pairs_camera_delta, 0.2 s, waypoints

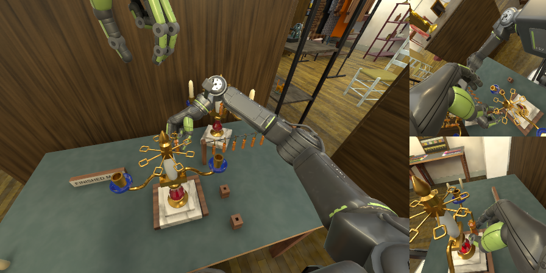R -83 34 482, -8 100 -5, -99 -8 9, 3, tips 17 34 124, 16 60 125, 7 45 63, -10 43 56, -22 42 51. L -96 -127 239, 0 74 67, -99 -7 8, 36, tips 15 -21 124, 24 -72 125, 6 -73 125, -10 -40 66, -21 -39 60. Base. Head -15 42. Camera 572, 0 -74 -67

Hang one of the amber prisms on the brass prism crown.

R: position x=+0 y=+1 z=+1 rotation rx=+0.0 ry=+0.1 rz=-0.1 grip=+5 thumb thumb_x=+0 thumb_y=-5 thumb_z=+0 index index_x=+0 index_y=+5 index_z=+0 middle middle_x=+0 middle_y=+0 middle_z=+0 ring ring_x=+0 ring_y=-1 ring_z=+1 little little_x=+1 little_y=-1 little_z=+1 | L: position x=-1 y=+0 z=+0 grip=+1 thumb thumb_x=+0 thumb_y=+0 thumb_z=+0 index index_x=+0 index_y=+0 index_z=+0 middle middle_x=+0 middle_y=+0 middle_z=+0 ring ring_x=+0 ring_y=+0 ring_z=+0 little little_x=+1 little_y=+0 little_z=-1 | base forward=-1 left=+0 turn_left=+0.0 | head pan=+0.6 tilt=+0.0
